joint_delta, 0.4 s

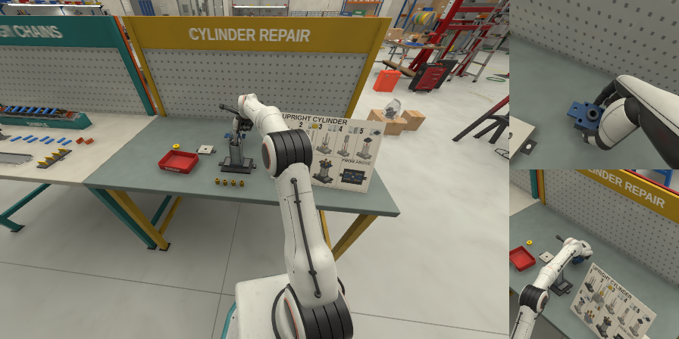R joints -5 41 62 -8 43 14, 882 120 52, 7 30 -95, 96 -26 -1, 37, tips 21 27 176, 22 107 178, 9 64 89, -15 61 79, -31 59 72. Torso joints 378. Base. Camera 25 144 589, 72 -11 -69, -16 -99 0

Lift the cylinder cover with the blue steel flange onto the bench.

R500503524509461514485t504541489i505459488m500500500r500500500l501500500 B500500500
